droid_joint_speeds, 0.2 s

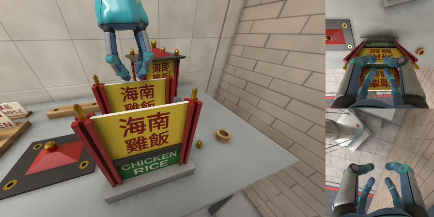R joints 109 114 -93 137 -68 89 -52, 273 -399 323, 0 0 -100, 8 -100 0, 37, tips 0 -25 123, 25 0 124, 0 25 123, -25 0 123. L joints 82 53 -69 120 -87 88 72, 376 147 236, 0 -4 -100, 98 -20 1, 25, tips 0 20 123, 20 0 123, 0 -19 123, -19 0 123. Torso joints 418. Base. Head 15 35. Camera 162 23 307, 79 21 -57, 26 -97 0

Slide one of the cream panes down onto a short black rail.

[0.00, -0.01, 0.00, 0.00, 0.00, 0.00, 0.01, 0.71, 0.000, 0.000, 0.000, 0.000, 0.000, 0.000, 0.000, 0.000, 0.000, 0.000, 0.000, 0.000, -0.01, 0.52, 0.21, 0.07, 0.28, 0.12, -0.44, 0.79, 0.000, 0.000, 0.000, 0.000, 0.000, 0.000, 0.000, 0.000, 0.000, 0.000, 0.000, 0.000, 0.000, 0.000, 0.000, 0.00, 0.00, 0.00]
